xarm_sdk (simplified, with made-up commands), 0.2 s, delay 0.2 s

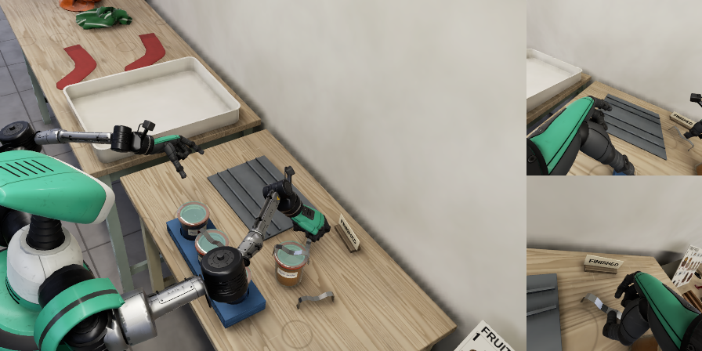R 751 -169 62, 9 8 -99, 65 -76 0, 15, tips 17 26 106, 17 68 108, 7 44 74, -10 40 66, -21 39 60. L 559 171 197, 39 -67 -63, -86 -50 0, 71, tips 15 12 123, 15 -105 123, 6 -44 74, -9 -40 66, -21 -39 60. Base. Camera -8 -814 1186, 48 56 -68, 78 -62 5
right.set_servo_cartesian([750.7, -169.5, 62.0, 179.9, -7.1, 40.9])
right.set_gripper_position(129)
right.move_thumb(17.4, 26.4, 106.3)
right.move_index(17.2, 67.8, 108.1)
right.move_middle(6.6, 44.1, 73.7)
right.move_ring(-9.6, 40.1, 65.6)
right.move_little(-21.4, 38.8, 59.6)
left.set_servo_cartesian([559.3, 170.5, 197.3, 179.8, -50.9, -59.7])
left.set_gripper_position(632)
left.move_thumb(15.1, 12.0, 123.1)
left.move_index(15.3, -105.3, 123.4)
left.move_middle(6.3, -43.5, 74.1)
left.move_ring(-9.5, -40.2, 66.2)
left.move_little(-21.3, -39.3, 59.6)
base.move(0.0, 0.0, 0.0)

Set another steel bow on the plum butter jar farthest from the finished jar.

right.set_servo_cartesian([755.5, -170.8, 52.0, 179.5, -7.3, 38.9])
right.move_thumb(17.4, 26.5, 106.3)
right.move_index(17.6, 67.7, 107.9)
right.move_middle(6.6, 44.1, 73.8)
right.move_ring(-9.7, 40.1, 65.8)
right.move_little(-21.2, 38.8, 59.6)
left.set_servo_cartesian([558.9, 170.3, 197.6, 179.9, -50.9, -59.7])
left.set_gripper_position(631)
left.move_thumb(15.0, 12.0, 123.3)
left.move_middle(6.3, -43.4, 73.9)
left.move_little(-21.1, -38.9, 59.4)
base.move(-0.1, 0.0, 0.0)
